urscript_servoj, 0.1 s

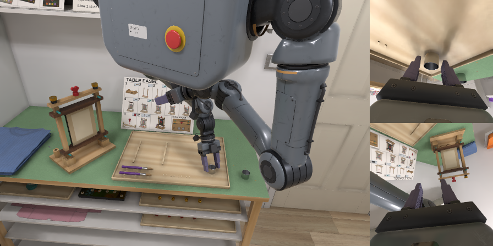R joints -4 13 -55 122 -41 -44 19, 188 189 1181, 5 86 -51, -100 7 1, 46. L joints 37 11 -89 50 -46 -4 -3, 326 12 834, -22 -38 -90, 87 -49 0, 52. Torso joints 785. Base. Camera -476 -330 1593, 72 45 -52, 56 -83 5
servoj([-0.0675, 0.2232, -0.9518, 2.1216, -0.7237, -0.7615, 0.3277]) # right
rq_move(129) # right
servoj([0.6488, 0.1937, -1.5608, 0.8773, -0.8106, -0.0784, -0.0523]) # left
rq_move(113) # left
set_torso([0.785])
set_base([0.000, 0.000, 0.0000])

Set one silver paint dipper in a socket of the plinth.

servoj([0.6486, 0.1936, -1.5610, 0.8772, -0.8094, -0.0793, -0.0527]) # left
rq_move(222) # left
